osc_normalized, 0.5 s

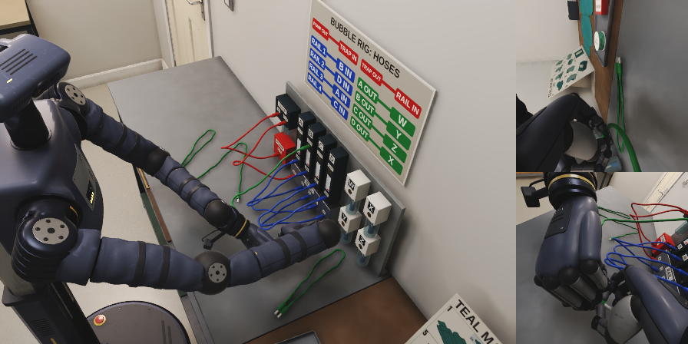R 599 -90 69, -15 -4 -99, -20 98 0, 0, tips 19 36 106, 19 55 108, 6 45 63, -10 43 56, -22 42 51. L 579 -96 82, 76 15 -63, -19 98 0, 0, tips 16 -35 124, 16 -57 125, 7 -44 66, -10 -40 59, -21 -40 53. Base. Camera 344 -804 1157, 16 69 -71, 97 -23 0

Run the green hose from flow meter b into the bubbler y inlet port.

[0.000, 0.000, 0.000, 0.000, 0.000, 0.000, 0.93, -0.011, -0.114, 0.047, -0.024, 0.113, 0.064, 0.000, 0.000, 0.000, 0.000, 0.000, 0.000, 0.000, 0.000, 0.000, 0.000, 0.000, 0.000, 0.000, 0.000, 0.000, 1.00, -0.008, -0.002, 0.000, 0.000, 0.007, -0.002, 0.001, -0.008, -0.023, 0.001, -0.005, -0.014, -0.004, -0.009, -0.013, 0.000, 0.000, 0.000]
